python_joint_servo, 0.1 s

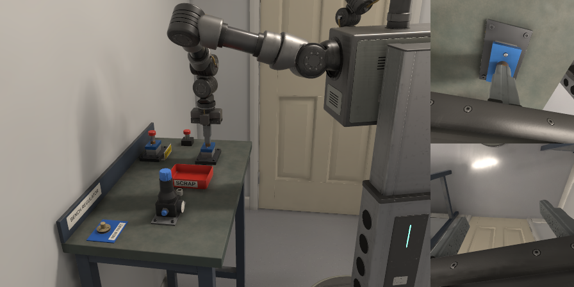R joints 141 -5 -133 107 -32 38 -159, 456 -24 273, 0 0 -100, 0 100 0, 110. L joints -10 111 -26 122 -49 -1 -78, 284 560 76, 0 0 -100, -29 -96 0, 0. Torso joints 776. Base. Camera -1099 655 649, 92 -8 -39, -10 -99 -4
right.servo_j([2.464, -0.082, -2.317, 1.860, -0.554, 0.656, -2.771])
right.gripper.move(0.110)
left.servo_j([-0.173, 1.929, -0.457, 2.136, -0.854, -0.011, -1.357])
left.gripper.move(0.000)
torso.move(0.776)
base.move(0.000, 0.000, 0.000)

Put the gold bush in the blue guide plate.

right.servo_j([2.466, -0.081, -2.317, 1.860, -0.554, 0.657, -2.771])
left.servo_j([-0.173, 1.929, -0.456, 2.132, -0.854, -0.011, -1.359])
left.gripper.move(0.015)
